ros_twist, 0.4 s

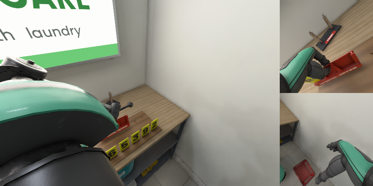R 249 -291 579, 0 0 -100, 99 17 0, 96, tips 15 -12 123, 21 106 124, 4 106 125, -13 107 122, -28 104 102. L 241 520 116, 0 -1 -100, -10 -100 1, 0, tips 15 -38 124, 23 -51 126, 5 -53 125, -10 -40 59, -21 -40 53. Base. Head 48 36. Camera 60 65 686, 54 60 -59, 74 -67 0

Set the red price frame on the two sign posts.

right_twist: {linear: {x: 0.000, y: 0.000, z: 0.000}, angular: {x: 0.00, y: 0.00, z: 0.00}}
right_gripper: {position: 0.096}
right_thumb: {thumb_x: 0.000, thumb_y: 0.000, thumb_z: 0.000}
right_index: {index_x: 0.000, index_y: 0.000, index_z: 0.000}
right_middle: {middle_x: 0.000, middle_y: 0.000, middle_z: 0.000}
right_ring: {ring_x: 0.000, ring_y: 0.000, ring_z: 0.000}
right_little: {little_x: 0.000, little_y: 0.000, little_z: 0.000}
left_twist: {linear: {x: 0.035, y: 0.140, z: 0.127}, angular: {x: 0.01, y: -0.01, z: 0.20}}
left_gripper: {position: 0.000}
left_thumb: {thumb_x: 0.000, thumb_y: 0.000, thumb_z: 0.000}
left_index: {index_x: 0.000, index_y: 0.000, index_z: 0.000}
left_middle: {middle_x: 0.000, middle_y: 0.000, middle_z: 0.000}
left_ring: {ring_x: 0.000, ring_y: 0.000, ring_z: 0.000}
left_little: {little_x: 0.000, little_y: 0.000, little_z: 0.000}
cmd_vel: {linear: {x: 0.000, y: 0.000}, angular: {z: 0.000}}
head: {pan: 0.00, tilt: 0.00}
